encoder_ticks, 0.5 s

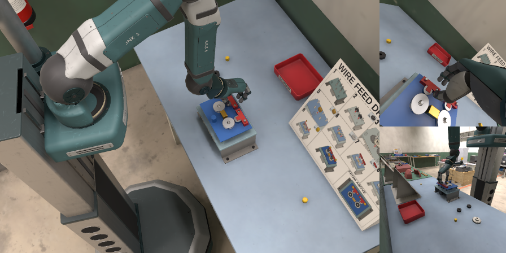R joints -15 62 126 -45 3, 460 127 984, 0 3 -100, 97 23 0, 25, tips 15 27 124, 24 67 125, 6 66 126. Torso joints 937. Base. Camera 315 -617 2138, -1 51 -86, 98 -18 -12
1873,2751,3483,1535,2077,25,15,27,124,24,67,125,6,66,126,937,0,0,2048

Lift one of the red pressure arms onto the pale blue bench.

1880,2791,3457,1522,2071,23,15,29,124,24,65,125,6,64,125,937,0,0,2048
